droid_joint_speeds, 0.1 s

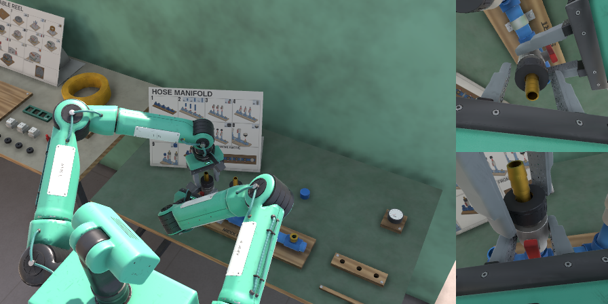R joints 106 -7 -123 103 -147 87 -52, 609 118 132, 94 1 -34, 1 -100 0, 41. L joints 118 25 -121 93 -64 73 110, 611 118 177, -1 1 -100, -80 60 1, 56. Torso joints 546. Base. Camera -299 -540 1443, 59 37 -71, 49 -87 -5

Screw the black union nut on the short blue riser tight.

[0.00, 0.00, 0.00, 0.00, 0.00, 0.00, -0.01, 0.71, 0.18, -0.12, -0.27, 0.01, 0.20, -0.19, 1.93, 0.49, -0.003, 0.000, 0.000, 0.00]
